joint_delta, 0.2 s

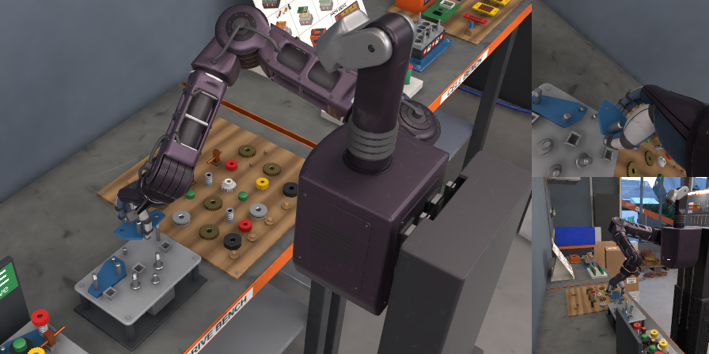R joints 107 0 -122 110 62 -73 127, 451 74 1020, -1 0 -100, 99 -16 -1, 41, tips 13 10 105, 20 65 106, 5 62 105, -8 35 47, -18 35 43. Torso joints 759. Base. Camera -275 717 1990, 42 -61 -67, -81 -59 3

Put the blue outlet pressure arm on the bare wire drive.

R495494494497495503508486t501516498i499492499m500492498r500500500l500500500 B500500500
